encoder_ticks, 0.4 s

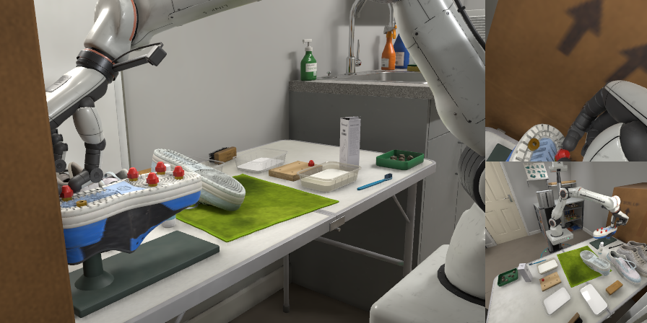R joints -32 24 80 19 67 -87, 550 450 855, -1 2 -100, 8 100 2, 1, tips 24 49 155, 26 82 157, 9 62 99, -14 58 89, -30 57 80. Torso joints 282. Base. Camera -112 767 1072, 66 -71 -24, -74 -67 -3
1689,2327,2957,2261,2811,1056,1,24,49,155,26,82,157,9,62,99,-14,58,89,-30,57,80,282,0,0,2048

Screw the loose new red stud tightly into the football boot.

1645,2235,3087,2207,2568,1440,1,25,54,153,26,78,155,9,62,100,-14,58,90,-30,57,80,282,0,0,2048
